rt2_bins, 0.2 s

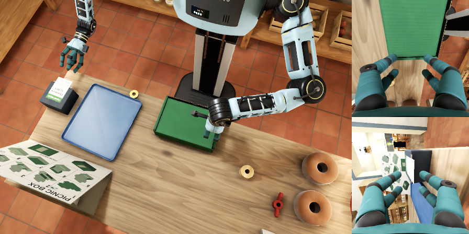R 362 -589 960, 96 -4 -26, -26 1 -96, 35, tips 18 -25 132, 19 26 131, -19 26 131, -19 -26 131. L 440 132 1024, -9 0 -100, -100 -3 9, 52, tips 18 34 131, 19 -34 131, -19 -34 132, -19 34 131. Base. Camera 762 126 1960, -31 -15 -94, -35 94 -3

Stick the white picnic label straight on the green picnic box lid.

0 145 127 119 128 128 128 176 128 128 128 128 128 128 128 128 128 128 128 128 128 128 128 128 128 128 138 128 128 128 128 128 128 128 128 128 128 128 128 128 128 128
